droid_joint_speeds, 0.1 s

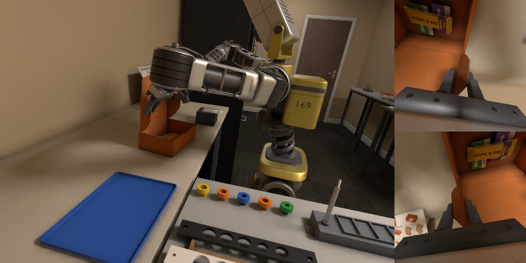R joints 111 26 -107 118 -112 76 95, 461 -57 1034, 56 1 -83, -2 100 -1, 30. L joints 105 53 -101 126 -115 74 73, 467 171 1035, 56 -4 -83, 8 100 0, 29. Torso joints 430. Base. Camera 7 909 1277, 31 -89 -34, -93 -36 9

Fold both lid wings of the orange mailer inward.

[-0.01, 1.01, -0.02, 0.38, 0.13, -0.86, -1.84, 0.69, -0.01, 0.85, 0.08, -0.07, 0.89, -0.73, -2.37, 0.70, -0.001, 0.000, 0.000, 0.00]
